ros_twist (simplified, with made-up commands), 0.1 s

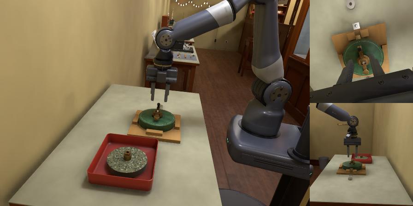R 464 135 112, 1 0 -100, -97 -25 -1, 40. Base. Camera 277 889 440, 24 -88 -41, -95 -29 8

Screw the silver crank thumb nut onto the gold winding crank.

twist: {linear: {x: 0.047, y: -0.236, z: -0.026}, angular: {x: 0.01, y: 0.00, z: 0.73}}
gripper: {position: 0.040}
cmd_vel: {linear: {x: 0.000, y: 0.000}, angular: {z: 0.00}}
